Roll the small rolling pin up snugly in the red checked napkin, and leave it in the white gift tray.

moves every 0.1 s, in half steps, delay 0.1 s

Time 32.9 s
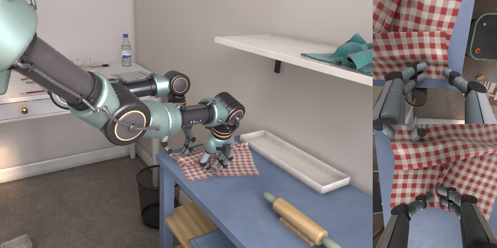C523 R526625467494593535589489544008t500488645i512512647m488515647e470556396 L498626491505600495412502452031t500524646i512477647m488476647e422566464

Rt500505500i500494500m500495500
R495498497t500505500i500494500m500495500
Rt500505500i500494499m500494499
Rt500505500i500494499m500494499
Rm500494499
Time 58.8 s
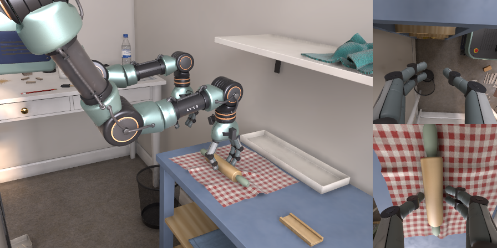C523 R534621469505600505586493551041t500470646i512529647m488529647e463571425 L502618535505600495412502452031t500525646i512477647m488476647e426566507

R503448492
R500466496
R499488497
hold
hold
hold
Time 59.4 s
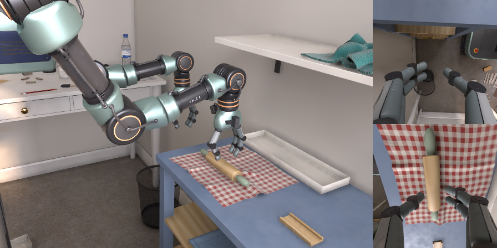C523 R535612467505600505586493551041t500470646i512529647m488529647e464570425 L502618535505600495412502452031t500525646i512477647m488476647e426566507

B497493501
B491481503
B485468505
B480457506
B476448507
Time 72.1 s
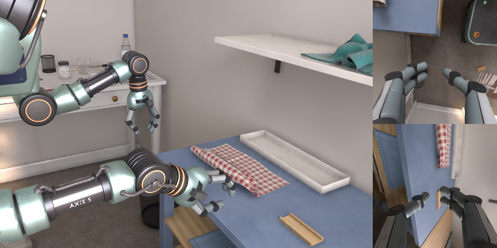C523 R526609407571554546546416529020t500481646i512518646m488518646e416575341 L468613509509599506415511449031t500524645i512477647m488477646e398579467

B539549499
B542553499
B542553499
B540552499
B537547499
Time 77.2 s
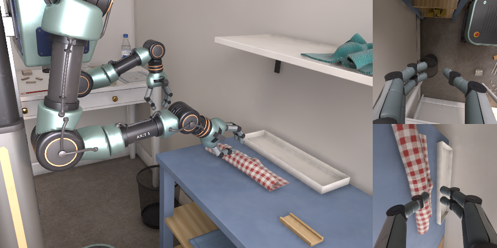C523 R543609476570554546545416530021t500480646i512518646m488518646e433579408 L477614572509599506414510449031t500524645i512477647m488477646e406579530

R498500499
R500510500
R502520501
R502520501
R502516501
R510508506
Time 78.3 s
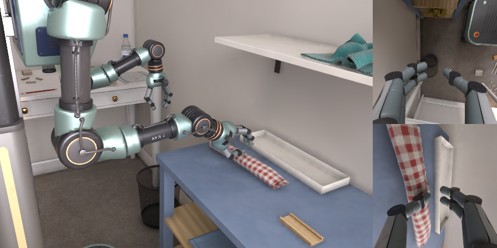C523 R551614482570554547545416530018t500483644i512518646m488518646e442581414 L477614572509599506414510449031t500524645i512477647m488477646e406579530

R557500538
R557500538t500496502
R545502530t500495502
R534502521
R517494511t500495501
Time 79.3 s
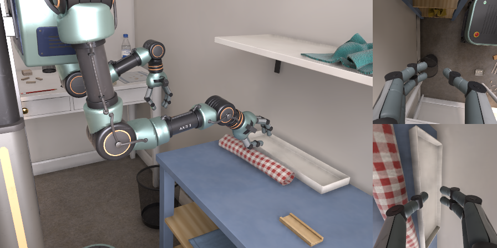C523 R568609493570555546546416530023t500478646i512518646m488518646e458581425 L477614572509599506414510449031t500524645i512477647m488477646e406579530

hold
hold
hold
hold
R492498495491500511500t500492500i500509500m500509500
R485496490483500523500t500483500i500517500m500517500
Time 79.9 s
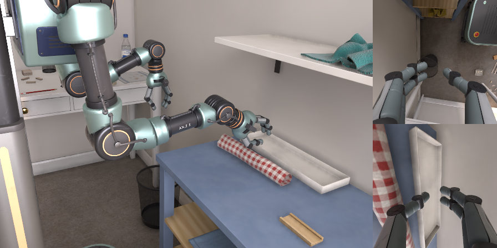C523 R567609492570554546546416530020t500481646i512518646m488518646e458581425 L477614572509599506414510449031t500524645i512477647m488477646e406579530

R483494489480500528500t500476500i500524500m500524500
R481494488481500531500t500479500i500521500m500522500
R481494488481500531500
R483496489479500529500
R483500489479500529500
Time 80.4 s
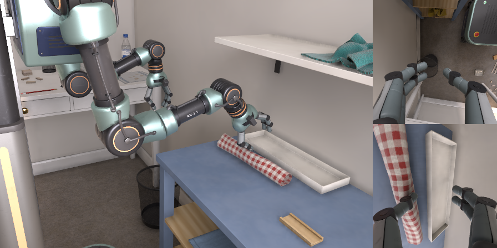C523 R563609490554576536564435542072t500455646i512544647m488544647e464580429 L477614572509599506414510449031t500524645i512477647m488477646e406579530

R483502489478500531500m500501500
R485506490480500532500
R488510493481500531500
R491514492479500529500
R492516495480500528500
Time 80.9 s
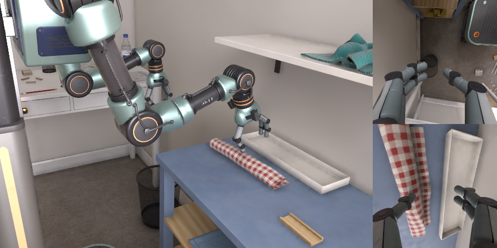C523 R559611487530593520578464552076t500453646i512546647m488546647e474576436 L477614572509599506414510449031t500524645i512477647m488477646e406579530

R493510496489500517500
R497502498
hold
R498498499500500500500
hold
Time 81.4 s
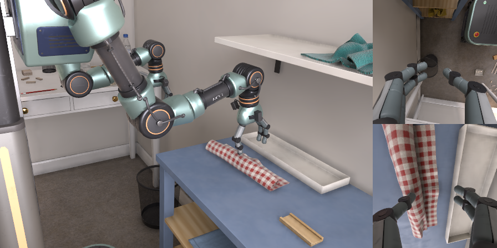C523 R557614486517598511581479554076t500453646i512546647m488546647e480573439 L477614572509599506414510449031t500524645i512477647m488477646e406579530

hold
hold
hold
hold
R498482499t500508500i500492500m500492500
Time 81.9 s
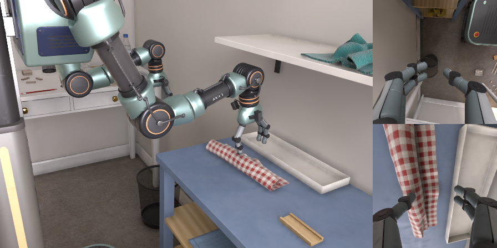C523 R557614486517598511581479554076t500453646i512546647m488546647e480573439 L477614572509599506414510449031t500524645i512477647m488477646e406579530

R498470499501500498500t500512500i500488500m500488500
R493470496505500492500t500511500i500488500m500488500
R485480490511500483500t500511500i500488500m500488500
R481490488514500478500t500512500i500488500m500488500
R480496487515498479500t500512500i500488500m500488500
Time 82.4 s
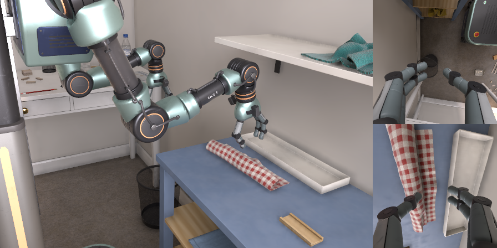C523 R556608485525595516579470553048t500467646i512532647m488532647e477575437 L477614572509599506414510449031t500524645i512477647m488477646e406579530

R480500487515498479500t500512500i500488500m500488500
R482502487515500476500t500505498i500497499m500497499
R481502488515500476500t500503500i500497500m500497500
R481500488517500477500t500504499i500497499m500497499
R481500488517500477500t500509497i500493498m500493498
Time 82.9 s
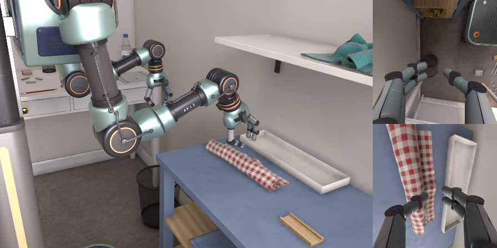C523 R552608482544585529570448548025t500479645i512521646m488521646e461580428 L477614572509599506414510449031t500524645i512477647m488477646e406579530

R481502488517500477500t500501500i500499500m500499500
R480502487515500476500t500504498i500496499m500496499
R480502487515500476500t500497502i500501501m500501501
R481502488517500477500t500501500i500499500m500499500
R483502489517500477500t500505499i500497499m500496499
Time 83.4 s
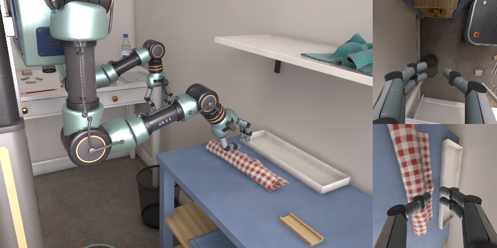C523 R548609480558571539559430540015t500484644i512516645m488517645e446581418 L477614572509599506414510449031t500524645i512477647m488477646e406579530

R482502487517498477500t500498501i500501501m500501501
R483500489513498480500
R488500493508500486500
hold
hold
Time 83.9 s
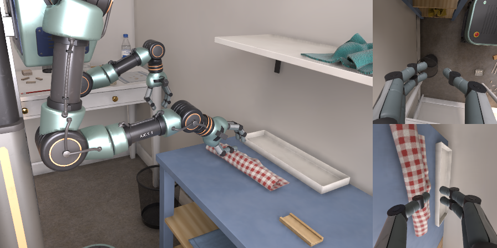C523 R544609477570554547545416531019t500481645i512517647m488518647e435579410 L477614572509599506414510449031t500524645i512477647m488477646e406579530

hold
hold
R493510496500502500500
R487522494500504500500
R489524495
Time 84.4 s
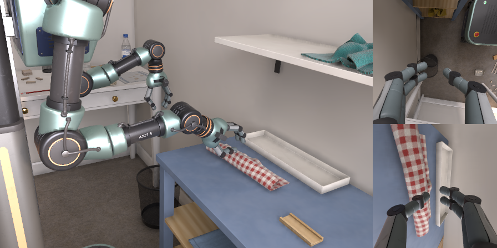C523 R543611477570554547545416530019t500481645i512517647m488518647e434579410 L477614572509599506414510449031t500524645i512477647m488477646e406579530

R498518499
R510510506
R522502514
R537498523
R548498532
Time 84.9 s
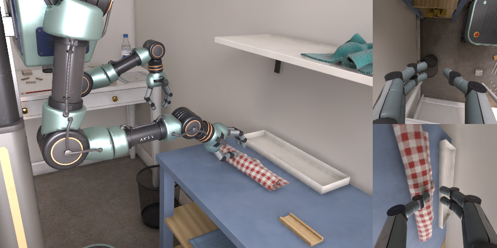C523 R546614479570554546545416530019t500481645i512517647m488518647e435579411 L477614572509599506414510449031t500524645i512477647m488477646e406579530

R553498536
R553500536
R553500536t500497501
R553500536t500496501
R554500534
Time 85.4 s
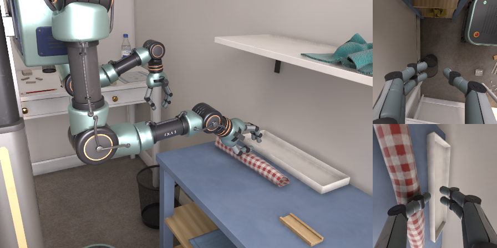C523 R560614489570554546545416530017t500483645i512517647m488518647e449581420 L477614572509599506414510449031t500524645i512477647m488477646e406579530

R553500533t500495501
R542502526
R531502519t500495501
R517494511
R505486503t500496501
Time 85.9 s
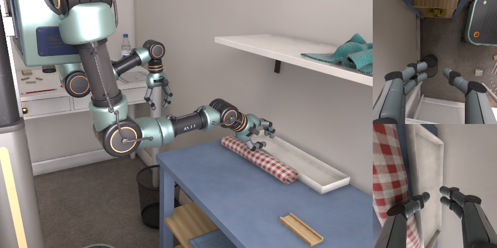C523 R571613496570555546546416530019t500481645i512517647m488518647e462580428 L477614572509599506414510449031t500524645i512477647m488477646e406579530

R495478497t500497501
R490474494t500501500
R490482494t500502500
Rt500503499
hold
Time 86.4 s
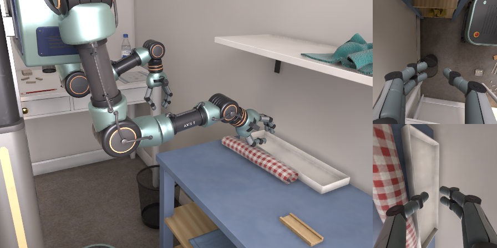C523 R571609495570554546545416530022t500479646i512517647m488518647e461580428 L477614572509599506414510449031t500524645i512477647m488477646e406579530

hold
hold
hold
R493496496493500512500t500496500i500505500m500504500
R488496493485500524500t500487500i500513500m500513500
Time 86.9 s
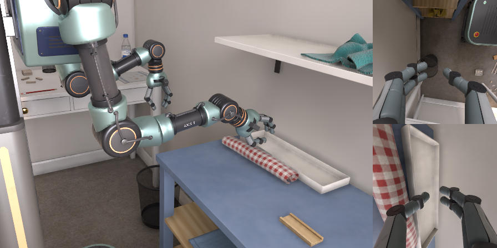C523 R571609495570554546545416530020t500481645i512517647m488518647e461580428 L477614572509599506414510449031t500524645i512477647m488477646e406579530

R485494490482502529500t500480500i500521500m500521500
R483498489481502531500t500476500i500524500m500524500
R485496490481502531500i500518500m500518500
R485496490480500532500
R486500489478500531500
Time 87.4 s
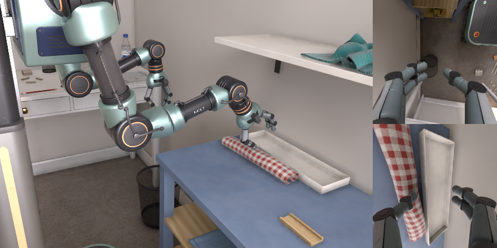C523 R567609493555576535564435541069t500456646i512542647m488542647e468578432 L477614572509599506414510449031t500524645i512477647m488477646e406579530

R486502489478502531500t500498500
R486506492481502531500
R490510494481502531500
R493514493481500531500
R493514496483500527500
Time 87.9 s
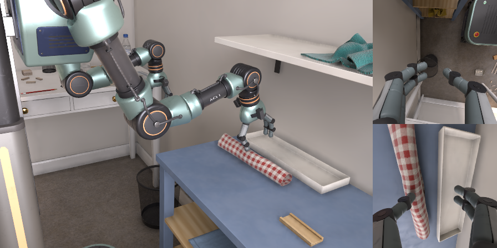C523 R563612490528594517580467550077t500452645i512546647m488546647e479573439 L477614572509599506414510449031t500524645i512477647m488477646e406579530

R495510497488500519500
hold
R497498498
hold
Rt500505500i500496500m500496500
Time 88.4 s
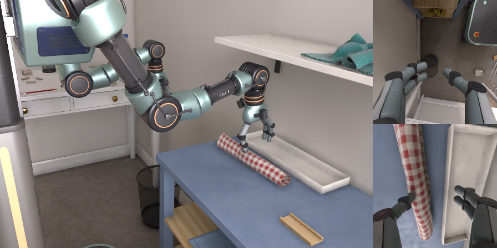C523 R562614490517598511583479552077t500452645i512546647m488546647e485570442 L477614572509599506414510449031t500524645i512477647m488477646e406579530

R500500500501498498500t500506500i500495500m500495500
R502500504503498495500t500505500i500497500m500497500
R507498507504498493500i500498500m500498500
R511498509504498493500t500505500i500495500m500495500
R515498510504500493500
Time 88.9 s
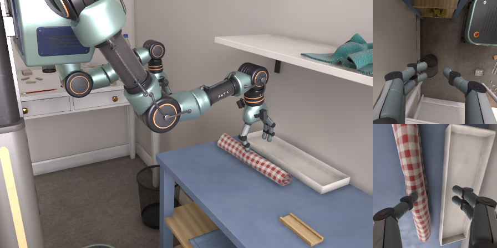C523 R563614490520597513582476552068t500458645i512542647m488543647e484570442 L477614572509599506414510449031t500524645i512477647m488477646e406579530

R517500511505500492500t500504500i500495500m500495500
R519502512505500492500t500503500
R517502511504500493500t500509499i500493499m500493499
R512500507503500495500t500499501i500499500m500498500
R508498505503500495500t500496501
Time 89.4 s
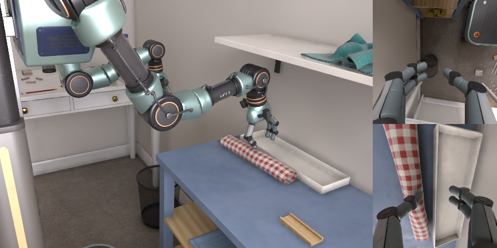C523 R568614494526595517580469551050t500468645i512535647m488535647e485569443 L477614572509599506414510449031t500524645i512477647m488477646e406579530

R503498502i500502500m500502500
Rt500497500
hold
hold
Rt500498500
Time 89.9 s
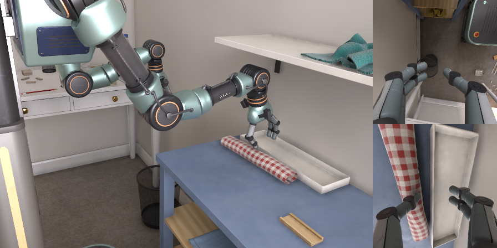C523 R569614494528594518579467551055t500464646i512536647m488536647e486569443 L477614572509599506414510449031t500524645i512477647m488477646e406579530

hold
hold
R498500499
Rt500498500
hold
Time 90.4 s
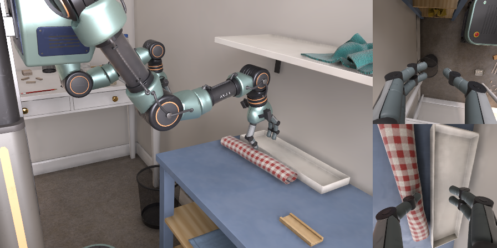C523 R569614494528594518579467551056t500463645i512536647m488536647e486569443 L477614572509599506414510449031t500524645i512477647m488477646e406579530

hold
R492492495499498502500t500502500i500498500m500498500
R483488489498496503500t500507499i500495499m500495499
R469492478498496503500t500503500i500498500m500498500
R459500472498498503500t500508499i500493499m500493499
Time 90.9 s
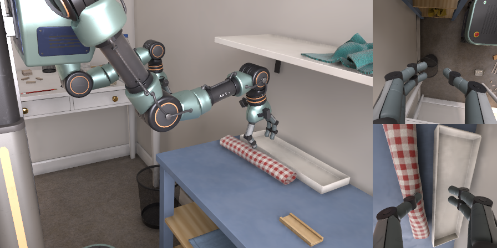C523 R567613493526595517579469553049t500467645i512533646m488533646e485570443 L477614572509599506414510449031t500524645i512477647m488477646e406579530

R460518473498500503500t500498501i500500501m500500501
R476532482498500503500
R487540490498500503500t500495501
R493552496498500503500t500492502
R500556500498500503500t500488504
